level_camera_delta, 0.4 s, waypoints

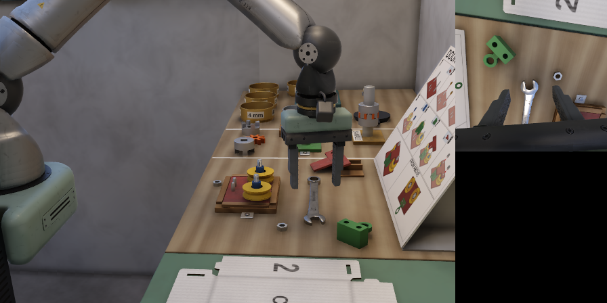R 136 366 906, -1 100 0, -100 -1 -9, 62. Camera 459, -1 32 95, 100 4 0

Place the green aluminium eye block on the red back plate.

R542506454500587499500
